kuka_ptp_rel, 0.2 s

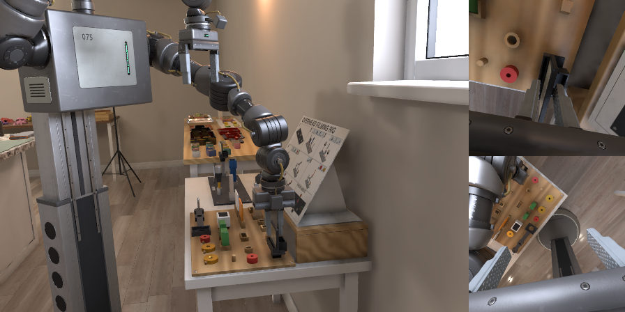R joints 143 -11 -131 99 -30 44 -155, 456 27 508, 0 0 -100, 0 -100 0, 110. L joints 68 -5 -110 26 -62 6 76, 611 120 79, 0 0 -100, 77 64 0, 20. Torso joints 901. Base. Camera 1091 -810 512, -53 82 -20, 84 54 -4

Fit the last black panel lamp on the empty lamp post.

R: PTP_REL {A1 -0.01, A2 0.05, A3 -0.02, A4 0.04, A5 0.01, A6 -0.03, A7 -0.02}
L: PTP_REL {A1 -0.02, A2 -0.12, A3 -0.10, A4 -0.21, A5 0.00, A6 0.12, A7 -0.04}
L: GRIP(0.4)
